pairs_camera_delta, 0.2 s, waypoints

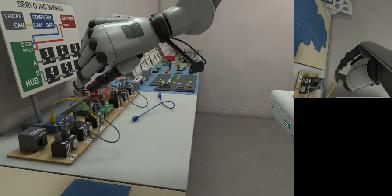R -138 -33 590, -66 54 53, -63 0 -78, 0, tips 32 57 174, 33 89 180, 8 53 98, -14 52 85, -30 52 79. Base. Camera 344, 1 -96 -28

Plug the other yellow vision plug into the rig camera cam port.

position x=-10 y=+12 z=-3 rotation rx=+2.5 ry=+5.3 rz=+1.5 thumb thumb_x=+1 thumb_y=+6 thumb_z=-2 index index_x=-1 index_y=-6 index_z=-2 middle middle_x=+0 middle_y=+0 middle_z=+0 ring ring_x=+0 ring_y=-1 ring_z=+1 little little_x=+1 little_y=+0 little_z=+0 | base forward=+0 left=+0 turn_left=+0.0
